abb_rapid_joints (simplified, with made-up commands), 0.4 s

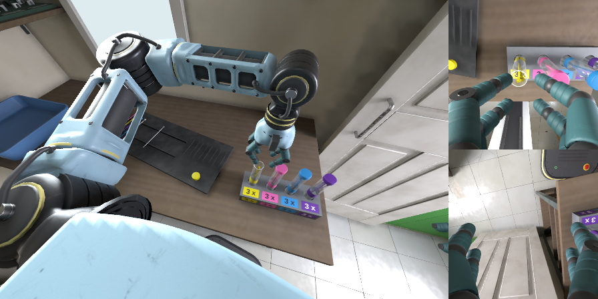R joints 24 125 -18 126 -58 80 110, 327 -384 251, 0 0 -100, 0 100 0, 112, tips 19 -66 131, 19 66 131, -19 66 131, -19 -66 131. L joints 103 27 -89 112 -77 92 7, 375 32 220, 1 -1 -100, 19 -98 1, 26, tips 18 21 131, 19 -20 131, -19 -21 131, -19 21 131. Torso joints 655. Base. Head 26 53. Camera 118 32 566, 53 26 -80, 44 -90 0
T_ROB_R: MoveAbsJ [24.1,125.0,-17.7,125.8,-58.1,79.9,110.1], v10, fine, tool0;
T_ROB_R: g_MoveTo 111.7;
T_ROB_R: Set_thumb [18.6,-65.8,131.2];
T_ROB_R: Set_index [18.6,65.7,131.2];
T_ROB_R: Set_middle [-18.6,65.7,131.2];
T_ROB_R: Set_ring [-18.6,-65.7,131.2];
T_ROB_L: MoveAbsJ [103.2,26.7,-88.7,111.8,-76.7,91.9,6.6], v10, fine, tool0;
T_ROB_L: g_MoveTo 25.6;
T_ROB_L: Set_thumb [18.5,21.3,131.3];
T_ROB_L: Set_index [18.6,-20.5,130.6];
T_ROB_L: Set_middle [-18.6,-20.7,130.7];
T_ROB_L: Set_ring [-18.6,21.3,130.7];
Set_torso [654.6];
Set_base [0.0,0.0,0.0];
Set_head [26.0,53.4];

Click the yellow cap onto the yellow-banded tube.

T_ROB_R: MoveAbsJ [24.1,125.0,-17.8,125.8,-58.2,79.8,110.1], v10, fine, tool0;
T_ROB_L: MoveAbsJ [102.5,28.3,-89.4,113.3,-77.4,91.6,6.4], v30, fine, tool0;
T_ROB_L: g_MoveTo 26.4;
T_ROB_L: Set_thumb [18.5,21.8,131.0];
T_ROB_L: Set_index [18.6,-21.1,130.6];
T_ROB_L: Set_middle [-18.6,-21.4,130.7];
T_ROB_L: Set_ring [-18.6,21.8,130.7];
Set_base [0.0,-0.2,0.0];
